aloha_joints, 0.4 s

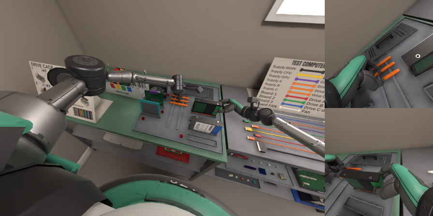R joints 50 52 -71 78 120 -22 3, 564 -162 70, -2 77 -64, 100 1 -2, 20, tips 14 29 124, 24 64 125, 6 65 126, -10 43 56, -22 41 51. L joints 82 24 -105 80 46 -55 77, 584 58 66, 0 1 -100, -100 -1 0, 9, tips 15 -30 124, 15 -63 126, 7 -44 74, -10 -40 66, -21 -39 59. Torso joints 360. Base. Head 17 49. Camera 87 22 563, 61 19 -77, 28 -96 -1
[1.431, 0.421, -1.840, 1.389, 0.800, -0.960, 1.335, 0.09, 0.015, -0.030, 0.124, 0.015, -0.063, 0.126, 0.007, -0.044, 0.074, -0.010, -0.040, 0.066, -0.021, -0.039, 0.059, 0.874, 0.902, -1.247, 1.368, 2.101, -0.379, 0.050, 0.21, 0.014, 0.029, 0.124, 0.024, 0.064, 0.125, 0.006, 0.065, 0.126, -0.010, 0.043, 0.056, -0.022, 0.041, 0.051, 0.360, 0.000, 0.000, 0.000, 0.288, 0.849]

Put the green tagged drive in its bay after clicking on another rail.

[1.398, 0.411, -1.847, 1.358, 0.765, -0.931, 1.352, 0.09, 0.015, -0.030, 0.124, 0.015, -0.064, 0.126, 0.007, -0.044, 0.074, -0.010, -0.040, 0.066, -0.021, -0.039, 0.059, 0.877, 0.901, -1.252, 1.366, 2.097, -0.378, 0.055, 0.06, 0.019, 0.054, 0.115, 0.023, 0.053, 0.122, 0.005, 0.052, 0.120, -0.010, 0.043, 0.056, -0.021, 0.041, 0.052, 0.360, 0.000, 0.000, 0.000, 0.287, 0.847]
